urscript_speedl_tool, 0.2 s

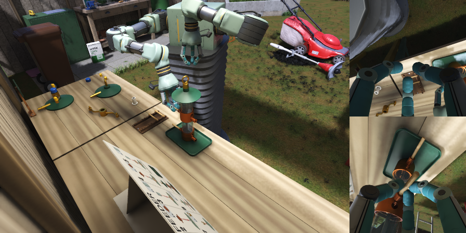R -30 522 740, 26 90 -34, 80 0 60, 7, tips 0 -15 148, 8 7 146, -7 6 145. L 55 403 945, 0 100 1, 79 1 -62, 19, tips 0 17 147, 16 -9 147, -15 -9 146. Base. Camera 663, -4 61 79, 100 7 0

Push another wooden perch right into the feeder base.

speedl(in_tool([0.000, 0.000, 0.000, 0.00, 0.00, 0.00]), a=5) # right
rq_move(228) # right
set_thumb([0.000, -0.019, -0.003]) # right
set_index([0.016, 0.009, 0.001]) # right
set_middle([-0.018, 0.006, 0.003]) # right
speedl(in_tool([0.000, 0.000, 0.000, 0.00, 0.00, 0.00]), a=5) # left
rq_move(221) # left
set_thumb([0.000, 0.000, 0.000]) # left
set_index([0.000, 0.000, 0.000]) # left
set_middle([0.000, 0.000, 0.000]) # left
set_base([0.000, 0.000, 0.00])
